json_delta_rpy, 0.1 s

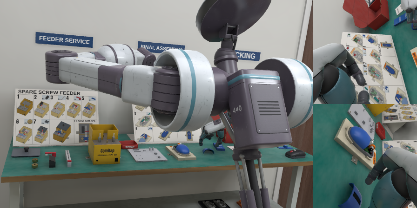R 668 -334 53, 39 -13 -91, 31 95 0, 43, tips 21 15 153, 21 101 155, 9 54 93. L 787 -15 276, 40 12 -91, -32 95 -2, 3, tips 24 -42 133, 26 -75 135, 9 -54 92. Base. Camera -741 604 563, 90 -39 -19, -38 -92 9

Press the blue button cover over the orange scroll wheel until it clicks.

{"right": {"position": {"x": -0.2, "y": -0.2, "z": -6.9}, "rotation": {"roll": -0.1, "pitch": -0.2, "yaw": 0.0}}, "left": {"grip": 0.03}}
